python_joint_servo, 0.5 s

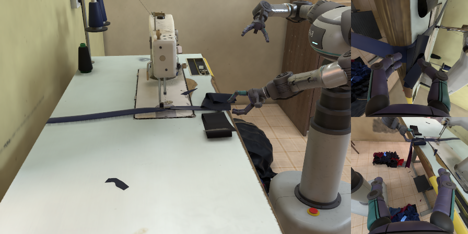R joints 123 101 59 130 -46 -48 18, 269 -194 896, 34 83 -44, 93 -24 26, 83, tips 0 -50 96, 8 49 97, -8 49 97. L joints 84 59 65 115 -3 40 98, 428 180 769, 85 -23 -47, 45 -12 88, 24, tips 0 18 96, 8 -17 97, -8 -17 97. Torso joints 195. Camera 668 1215 1232, -5 -90 -43, -100 6 -1
right.servo_j([2.153, 1.769, 1.032, 2.261, -0.802, -0.844, 0.315])
right.gripper.move(0.083)
right.move_thumb(0.000, -0.050, 0.096)
right.move_index(0.008, 0.049, 0.097)
right.move_middle(-0.008, 0.049, 0.097)
left.servo_j([1.474, 1.030, 1.129, 1.999, -0.050, 0.693, 1.706])
left.gripper.move(0.024)
left.move_thumb(0.000, 0.018, 0.096)
left.move_index(0.008, -0.017, 0.097)
left.move_middle(-0.008, -0.017, 0.097)
torso.move(0.195)

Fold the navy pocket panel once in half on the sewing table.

left.servo_j([1.549, 1.037, 1.088, 1.904, -0.005, 0.445, 1.619])
left.gripper.move(0.006)
left.move_thumb(0.000, 0.003, 0.090)
left.move_index(0.008, -0.005, 0.093)
left.move_middle(-0.008, -0.005, 0.093)
